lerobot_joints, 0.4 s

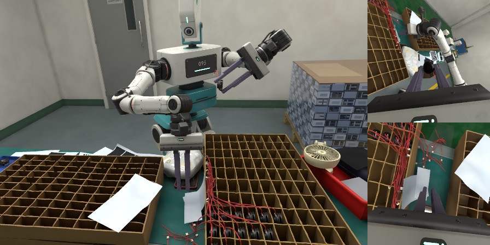R joints 73 51 -62 72 -121 89 53, 611 -450 63, 27 -20 -94, -59 -81 1, 15. L joints 92 -13 -39 32 -79 95 11, 493 -185 313, -35 -77 -54, -47 -36 81, 35. Torso joints 235. Camera 1130 -766 554, -77 49 -41, 56 83 -6
{"right_j1.pos": 73.1, "right_j2.pos": 50.6, "right_j3.pos": -62.1, "right_j4.pos": 72.4, "right_j5.pos": -120.7, "right_j6.pos": 88.9, "right_j7.pos": 52.6, "right_grip.pos": 12, "left_j1.pos": 91.8, "left_j2.pos": -12.8, "left_j3.pos": -39.3, "left_j4.pos": 32.4, "left_j5.pos": -78.5, "left_j6.pos": 95.5, "left_j7.pos": 11.5, "left_grip.pos": 28, "t1.pos": 234.9}

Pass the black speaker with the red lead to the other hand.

{"right_j1.pos": 72.6, "right_j2.pos": 53.2, "right_j3.pos": -61.4, "right_j4.pos": 76.9, "right_j5.pos": -118.7, "right_j6.pos": 89.7, "right_j7.pos": 50.9, "right_grip.pos": 12, "left_j1.pos": 91.8, "left_j2.pos": -12.7, "left_j3.pos": -39.3, "left_j4.pos": 32.5, "left_j5.pos": -78.5, "left_j6.pos": 95.4, "left_j7.pos": 11.5, "left_grip.pos": 23, "t1.pos": 234.9}
